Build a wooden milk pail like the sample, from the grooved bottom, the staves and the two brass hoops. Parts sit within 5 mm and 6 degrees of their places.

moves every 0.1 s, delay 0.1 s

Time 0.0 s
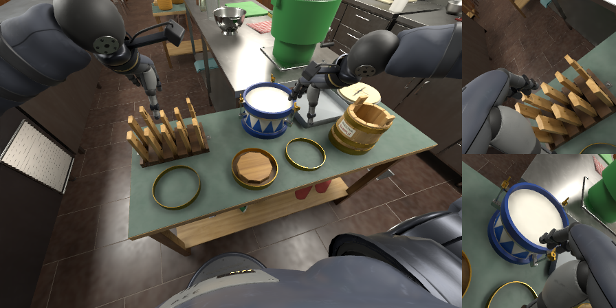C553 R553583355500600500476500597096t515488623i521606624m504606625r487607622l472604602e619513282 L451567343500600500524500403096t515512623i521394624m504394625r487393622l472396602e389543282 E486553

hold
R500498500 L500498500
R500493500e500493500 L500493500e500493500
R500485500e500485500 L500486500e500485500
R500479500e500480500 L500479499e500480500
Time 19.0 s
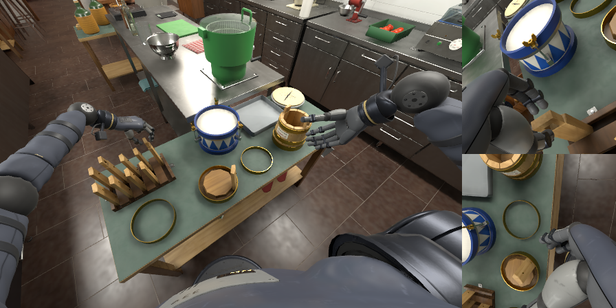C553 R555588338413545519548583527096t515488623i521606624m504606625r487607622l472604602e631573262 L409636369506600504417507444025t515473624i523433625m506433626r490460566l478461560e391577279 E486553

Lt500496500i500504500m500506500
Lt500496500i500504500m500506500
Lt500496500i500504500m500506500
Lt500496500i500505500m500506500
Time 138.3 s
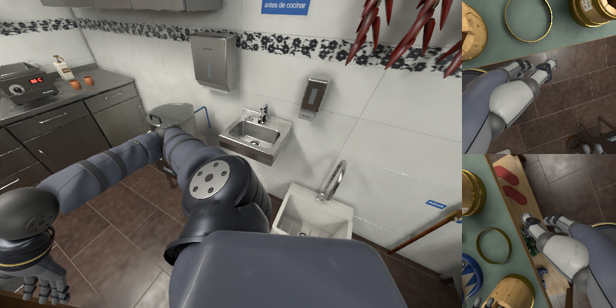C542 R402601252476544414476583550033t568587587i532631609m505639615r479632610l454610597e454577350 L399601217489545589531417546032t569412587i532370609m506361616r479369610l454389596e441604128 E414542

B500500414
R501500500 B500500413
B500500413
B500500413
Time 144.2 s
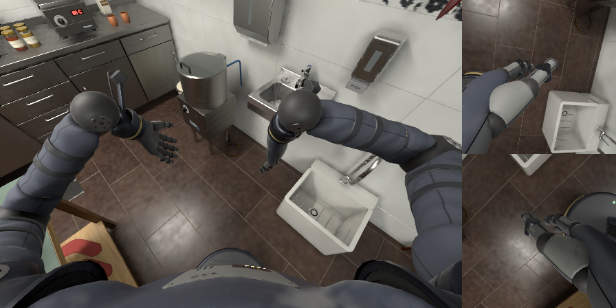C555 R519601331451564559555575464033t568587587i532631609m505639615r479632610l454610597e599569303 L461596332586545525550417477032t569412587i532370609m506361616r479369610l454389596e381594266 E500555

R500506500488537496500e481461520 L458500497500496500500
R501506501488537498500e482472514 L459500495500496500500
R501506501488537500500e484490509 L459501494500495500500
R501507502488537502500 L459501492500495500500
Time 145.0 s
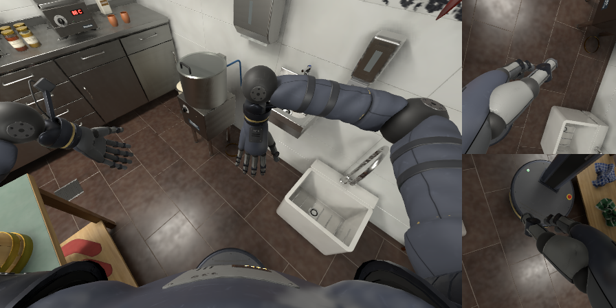C555 R522607332516587547479550416033t568587587i532631609m505639615r479632610l454610597e590562310 L425596326582545535553417483032t569412587i532370609m506361616r479369610l454389596e368583235 E500555

R504507503492537508500 L462500484500496500500
R504507503494537510500 L463501482500496500500
R504507503495537511500 L463501480500496500500
R505506503496536512500e523518481 L464501478500496500500
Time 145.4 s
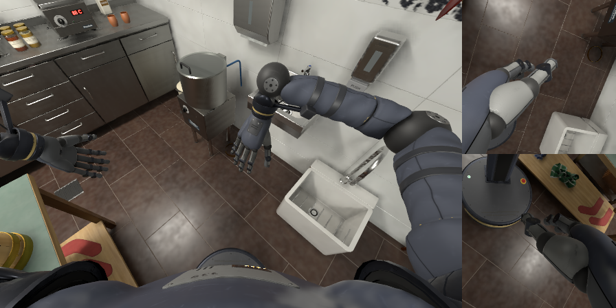C555 R524611332525594525431535437033t568587587i532631609m505639615r479632610l454610597e597568305 L409596319580545540554417486032t569412587i532370609m506361616r479369610l454389596e373591224 E500555

R505506503496536513500 L465501477500496500500
R505507502497536513500 L466501478500496500500
R506507502497536512500 L467500479500496500500
R506507502497536512500 L473500482
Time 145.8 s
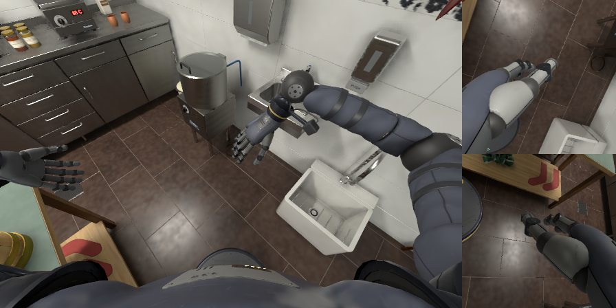C555 R525614333515599508403517482033t568587587i532631609m505639615r479632610l454610597e608574295 L393596310577545545554417489032t569412587i532370609m506361616r479369610l454389596e378596216 E500555

R505507502498534512500 L479501486499498500500e502497487
R504506501498526510500 L486501491e498492488
R503504500499517507500 L491500494500499500500e498493491
R501502501499509503500 Le499496495
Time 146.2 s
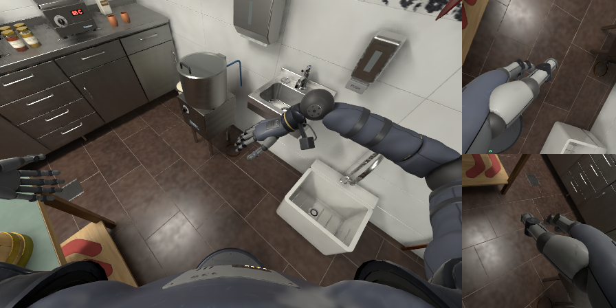C555 R527616333501600500403501525033t568587587i532631609m505639615r479632610l454610597e616577286 L385596305576545547555417491032t569412587i532370609m506361616r479369610l454389596e378594212 E500555

hold
R500500501
hold
hold
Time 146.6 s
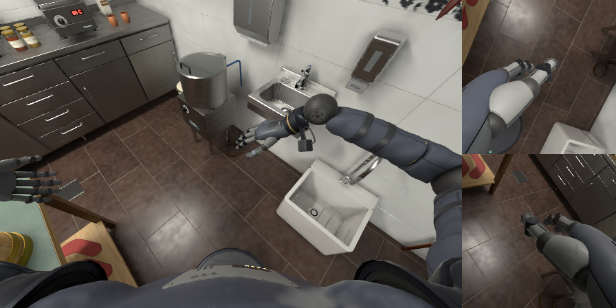C555 R527617333500600499405500530033t568587587i532631609m505639615r479632610l454610597e616577285 L384596304576545547555417491032t569412587i532370609m506361616r479369610l454389596e378594211 E500555

hold
hold
R500500499
hold
hold
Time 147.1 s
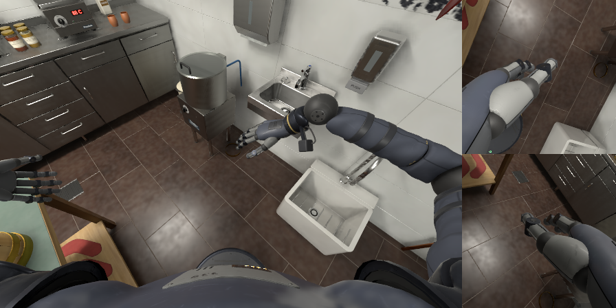C555 R527617333500600500405500530033t568587587i532631609m505639615r479632610l454610597e616577285 L384596304576545547555417491032t569412587i532370609m506361616r479369610l454389596e378594211 E500555

hold
Rt502498502i499498502l500498501
Rt507481512i497493506m501495503r500493504l500499500
Rt497450530i494485511m501485508r505455512l505481507
Rt467422536i493483511m501476509r509417489l517448499
Rt447421524i494483509m500476507r510421454l523435473
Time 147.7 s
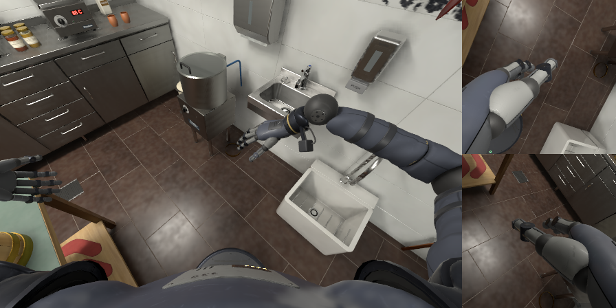C555 R527617333500600500405500530053t573557607i528621617m506629621r482604621l458597604e616577285 L384596304576545547555417491032t569412587i532370609m506361616r479369610l454389596e378594211 E500555

Rt451446508i497488505m500484503r507455449l516453455
Rt475473498m500491501l510484462
Rt492489497i500498501r500499491l504499483
Rt494496499r500500495l502500495
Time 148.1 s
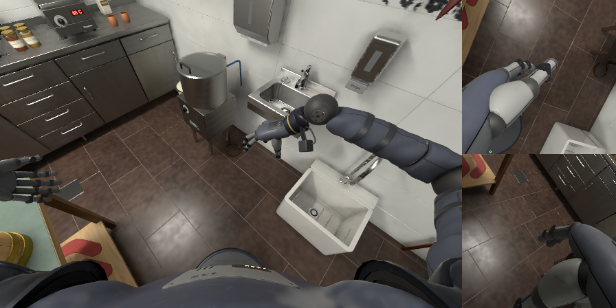C555 R527617333500600500405500530096t521490624i524606624m506608625r490540571l478539562e616577285 L384596304576545547555417491032t569412587i532370609m506361616r479369610l454389596e378594211 E500555

Rr500501496l501500498
Rr500500498l500500499 B504500504
Rr500500499 B513500512
B524500522
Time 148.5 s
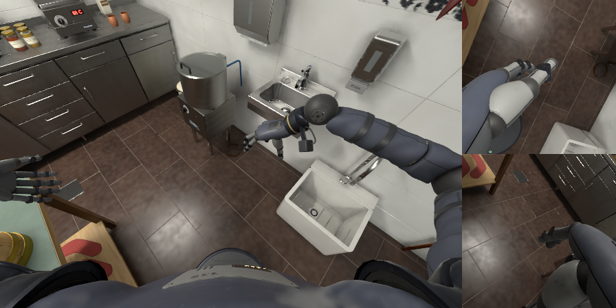C554 R527616333500600500405500530096t515487623i524606624m506607625r490540567l479539560e616577288 L384596305576545547555417491032t569412587i532370609m506361616r479369610l454389596e378594212 E500555

B534501531
R499502505 B542502540
L499501502 B550502547
B557503551
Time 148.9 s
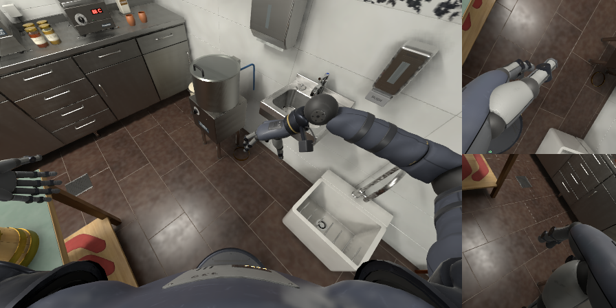C555 R527617333500600500405500530096t515488623i524606624m506607625r490540567l479539560e615577290 L384596304576545547555417491032t569412587i532370609m506361616r479369610l454389596e378594212 E500555

B562503556
R499500502 B566504560
B568504562
B569504563
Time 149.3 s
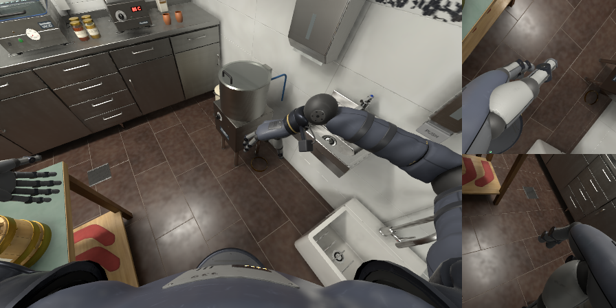C555 R527616333500600500405500530096t515488623i524606624m506607625r490540567l479539560e614577292 L384596304576545547555417491032t569412587i532370609m506361616r479369610l454389596e378594212 E500555

B568504562
B565504560
B561504556
B556503550
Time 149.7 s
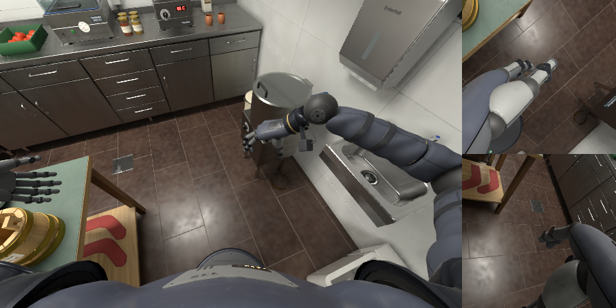C555 R527617333500600499405500530096t515488623i524606624m506607625r490540567l479539560e615577290 L384596304576545547555417491032t569412587i532370609m506361616r479369610l454389596e378594211 E500555

B549502544
B541502537
B533502530
B523501520
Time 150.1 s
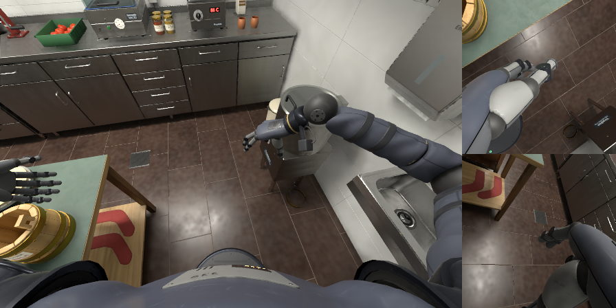C555 R527617333500600499405500530096t515488623i524606624m506607625r490540567l479539560e615577287 L384596304576545547555417491032t569412587i532370609m506361616r479369610l454389596e378594210 E500555

R501499497 L500499498 B512501509
L502499498 B504501501
B500501491
L501499498 B499501479
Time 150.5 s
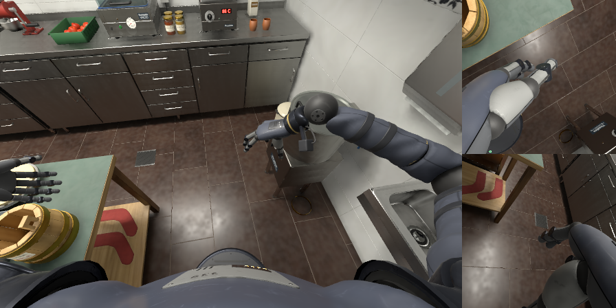C555 R527617333500600499405500530096t515488623i524606624m506607625r490540567l479539560e617577284 L385597304576545547555417491032t569412587i532370609m506361616r479369610l454389596e378594211 E500555

R501500500 L500500501 B499501466
B500501454
L501500502 B500501443
R502500500 L502499501 B500501435
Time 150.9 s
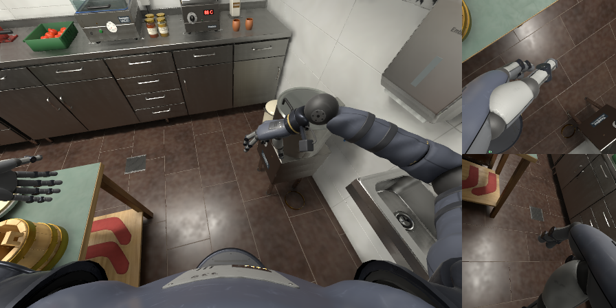C555 R527617333500600499405500530096t515488623i524606624m506607625r490540567l479539560e619577282 L385597305576545547554417491032t569412587i532370609m506361616r479369610l454389596e378594214 E500555

B500501429
B501501425
R500500499 B501501423
L500500501 B500501424
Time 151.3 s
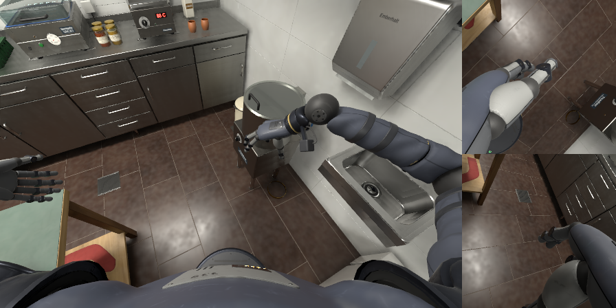C555 R527616333500600500405500530096t515488623i524606624m506607625r490540567l479539560e619577282 L385596305576545547555417491032t569412587i532370609m506361616r479369610l454389596e378594215 E500555

B500501426
B501501432
B501501439
B501501448
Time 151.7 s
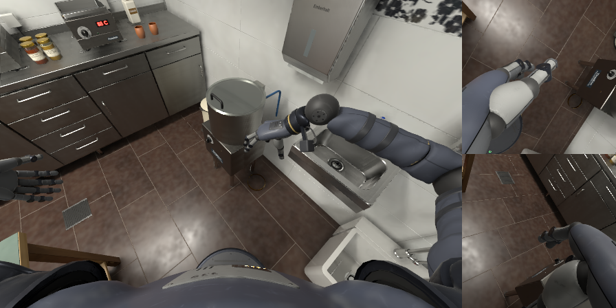C555 R527617333500600500405500530096t515488623i524606624m506607625r490540567l479539560e618577282 L385596305576545547555417491032t569412587i532370609m506361616r479369610l454389596e378594214 E500555

B501501458
R499500500 L499500499 B501501470
R499500500 L499500498 B500501482
R498499500
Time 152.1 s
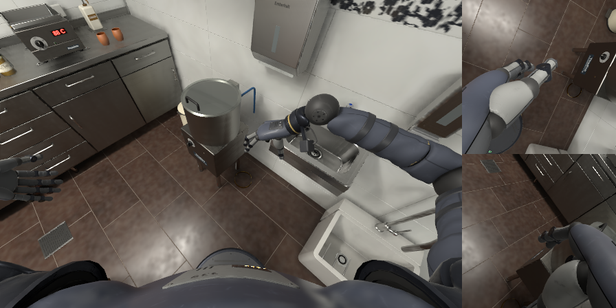C555 R527617333500600499405500530096t515488623i524606624m506607625r490540567l479539560e617577284 L385596305576545547555417491032t569412587i532370609m506361616r479369610l454389596e378594211 E500555

L499500498
hold
hold
hold
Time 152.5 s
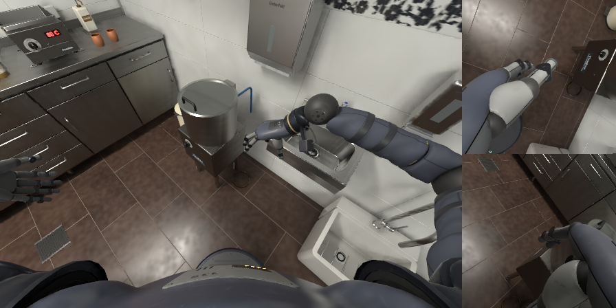C555 R527616333500600500405500530096t515488623i524606624m506607625r490540567l479539560e617577285 L385596304576545547555417491032t569412587i532370609m506361616r479369610l454389596e378594211 E500555

hold
L500500500
hold
hold
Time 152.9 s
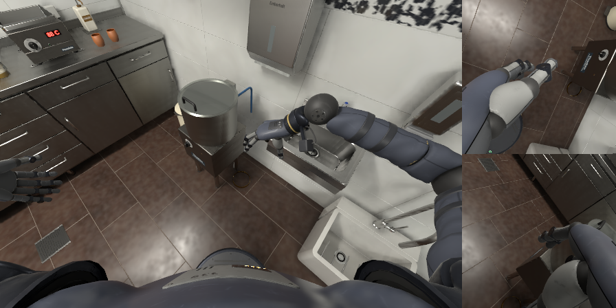C555 R527616333500600500405500530096t515488623i524606624m506607625r490540567l479539560e616577285 L384596304576545547555417491032t569412587i532370609m506361616r479369610l454389596e378594211 E500555

hold
hold
hold
R500503500 L500503500
R500506500e500506500 L500506500e500506500
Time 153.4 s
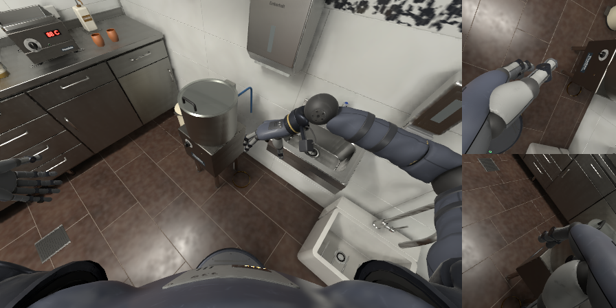C555 R527617333500600500405500530096t515488623i524606624m506607625r490540567l479539560e616577285 L384597305576545547555417491032t569412587i532370609m506361616r479369610l454389596e378594211 E500555

R500510500e500511500 L500510500e500511500
R500512500e500514500 L500512500e499514500
R500515500e500515500 L500515500e499516500
R500518500e500518500 L500518500e500519500
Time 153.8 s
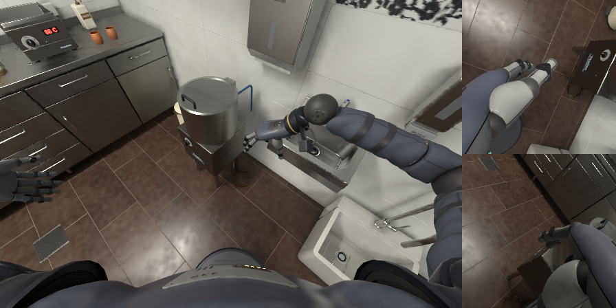C555 R527617333500600500405500530096t515488623i524606624m506607625r490540567l479539560e616577285 L384597305576545547555417491032t569412587i532370609m506361616r479369610l454389596e378594211 E500555

R500521500e500520500 L500521500e501520500
R500524500e500522499 L500524500e502521499
R500524500e500522499 L500524500e502521498
R500521500e500520500 L500521500e501520499
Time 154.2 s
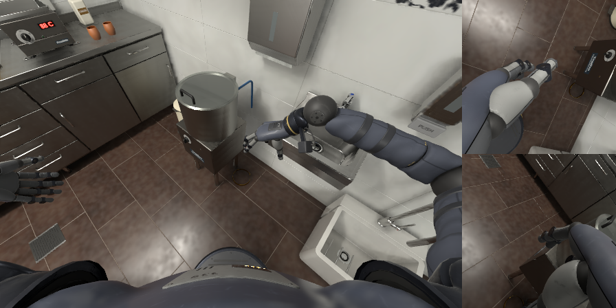C555 R527618333500600500405500530096t515488623i524606624m506607625r490540567l479539560e616578285 L384598305576545547554417491032t569412587i532370609m506361616r479369610l454389596e379595211 E500555

R500519499e500519500 L500519499e500519500
R500519499e500519500 L500519499e500520500
R500519500e500520500 L500519500e500520500
R500520500e500520500 L500520500e500520500
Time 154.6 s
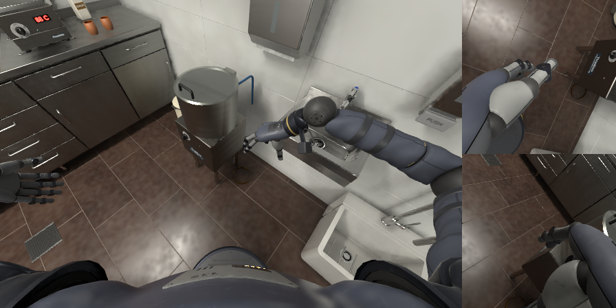C555 R527618333500600500405500530096t515488623i524606624m506607625r490540567l479539560e616578285 L384598304576545547555417491032t569412587i532370609m506361616r479369610l454389596e379595211 E500555

R500519500e500520500 L500519500e499519500
R501520500e500520500 L500520500e500520500
R500519500e500519500 L500519500e500520500
R500519500e500519500 L500519500e500520500
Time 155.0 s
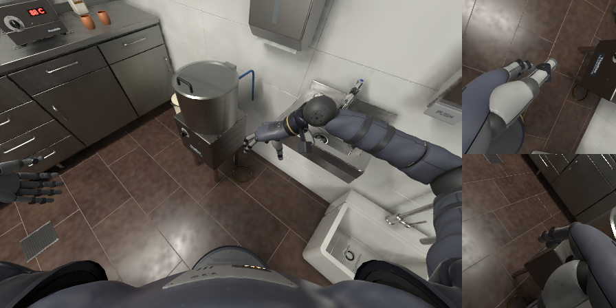C555 R527618333500600499405500530096t515488623i524606624m506607625r490540567l479539560e616578285 L384598304576545547555417491032t569412587i532370609m506361616r479369610l454389596e379595210 E500555

R500519500e500520500 L500519500e499519500
R500521500e500521500 L500521500e500520500
R500521500e500520500 L500521500e500521500
R500520500e500520500 L501520500e500521500
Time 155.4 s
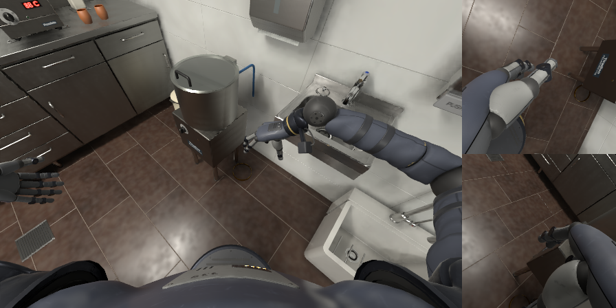C555 R527618333500600499405500530096t515488623i524606624m506607625r490540567l479539560e616578285 L384598304576545547555417491032t569412587i532370609m506361616r479369610l454389596e379595210 E500555

R500519500e500520500 L500519500e499520500
R500521500e500521500 L500521500e500521500
R500521500e500521500 L500521500e500521500
R500521500e500521500 L500520500e500521500
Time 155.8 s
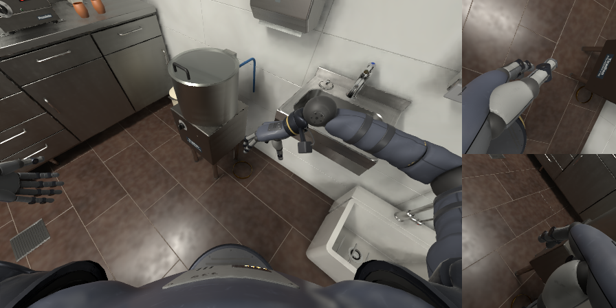C555 R527618333500600499405500530096t515488623i524606624m506607625r490540567l479539560e616578285 L384598305576545547555417491032t569412587i532370609m506361616r479369610l454389596e379595210 E500555

R500520499e500521500 L500519500e500520500
R500520499e500520500 L500520500e500520500
R500519500e500520500 L500520500e500520500
R500521500e500520500 L500521500e500521500
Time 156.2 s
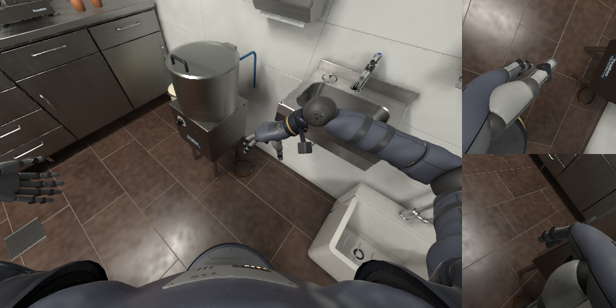C555 R527618333500600500405500530096t515488623i524606624m506607625r490540567l479539560e616578285 L384598305576545547555417491032t569412587i532370609m506361616r479369610l454389596e379595211 E500555

R500521500e500521500 L500521500e500521500
R501521500e500521500 L500521500e500521500
R500520500e500521500 L500520500e500521500
R500521500e500521500 L500520499e500521500
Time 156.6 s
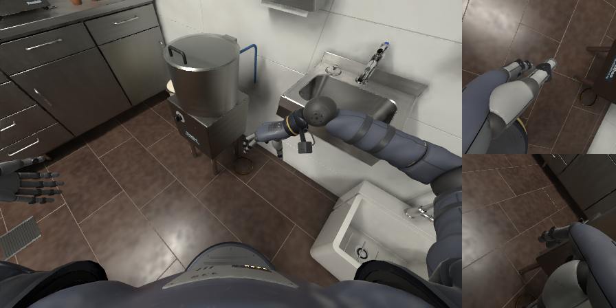C555 R527618333500600499405500530096t515488623i524606624m506607625r490540567l479539560e616578285 L384598305576545547555417491032t569412587i532370609m506361616r479369610l454389596e379595211 E500555

R500521500e500521500 L500521500e500521500
R500521500e500521500 L501521500e500521500
R500520500e500520500 L500520500e500520500
R500519500e500520500 L500519500e500520500
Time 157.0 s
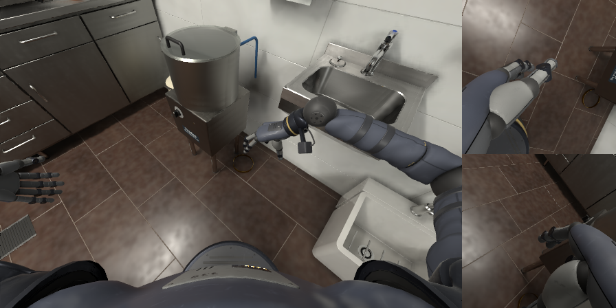C555 R527618333500600499405500530096t515488623i524606624m506607625r490540567l479539560e616578285 L384598305576545547555417491032t569412587i532370609m506361616r479369610l454389596e379595211 E500555

R500520500e500520500 L500520500e500520500
R500520500e500520500 L500520500e500520500
R500519500e500519500 L500519500e500519500
R500518500e500519500 L500518500e500519500
